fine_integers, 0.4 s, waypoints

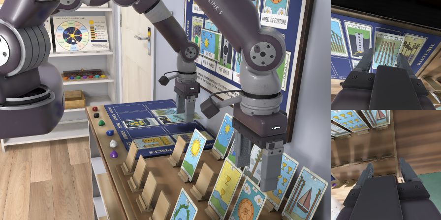R 454 -445 170, 6 1 -100, -2 -100 -1, 76. L 556 115 67, -1 0 -100, -2 -100 0, 70. Base. Camera 109 -901 481, 33 88 -34, 94 -34 2
45393,-44526,16956,-31308,392,-947,7574,55642,11453,6683,31385,-251,-112,6973,0,0,0

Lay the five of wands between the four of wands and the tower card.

45675,-44509,15286,-31384,252,-947,7574,55607,11641,3462,31480,-389,-138,6858,17,-4,3
